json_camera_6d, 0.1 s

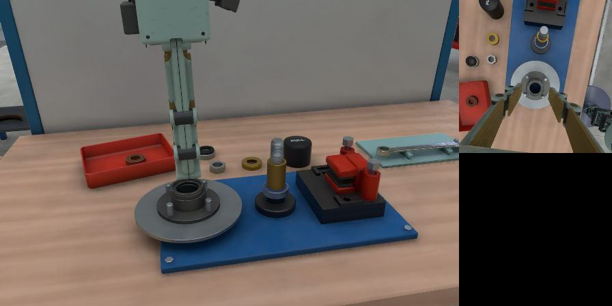R -64 -4 557, 3 89 45, 16 43 -89, 69. Camera 372, -3 -90 -44
{"arm": {"position": [-0.064, -0.004, 0.557], "rotation": [0.986, -0.102, 0.129, 0.161, 0.435, -0.886], "gripper": 0.069}}

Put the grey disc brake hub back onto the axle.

{"arm": {"position": [-0.066, 0.012, 0.564], "rotation": [0.987, -0.092, 0.134, 0.161, 0.437, -0.885], "gripper": 0.069}}
